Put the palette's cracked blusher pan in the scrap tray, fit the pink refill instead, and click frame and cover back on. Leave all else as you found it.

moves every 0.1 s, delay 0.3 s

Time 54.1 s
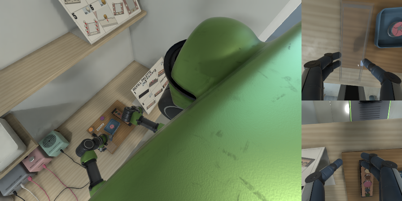C562 R478717326499600498442498419044t500469645i512530647m488530647e544648273 L425720285498600498561503579049t500534644i512467646m488467646e455651199

L528500566
L528502566501499500500
L527503564
L525504557
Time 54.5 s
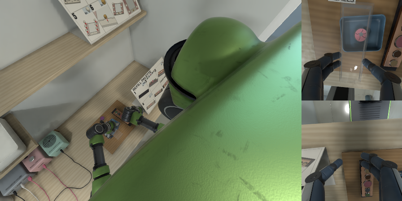C562 R478717326499600498442498419044t500469645i512530647m488530647e543648273 L433720304498600498560503580049t500534644i512467646m488467646e452650210

L520505547
L513506530
L507507514
L503506504
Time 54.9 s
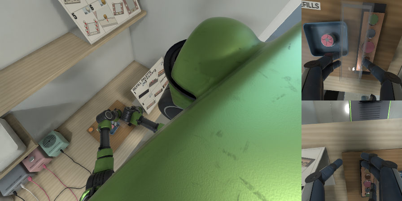C562 R478717326499600498442498419044t500469645i512530647m488530647e544648272 L442721327498600498559503581049t500534644i512467646m488467646e450642233

L501504500
L500502499501499500500
hold
hold
